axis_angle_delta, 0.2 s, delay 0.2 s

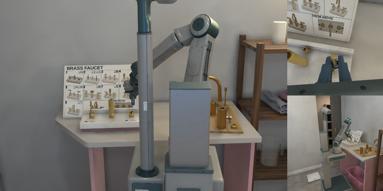R 448 259 160, 61 23 -76, 36 -93 1, 11. Base. Camera -1300 52 706, 95 8 -29, 8 -100 -2

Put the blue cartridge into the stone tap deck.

position: -0.3 1.0 -3.0; rotation: 0.54 0.12 0.84 0.9; gripper: 0.0
base: 0.0 0.0 0.0
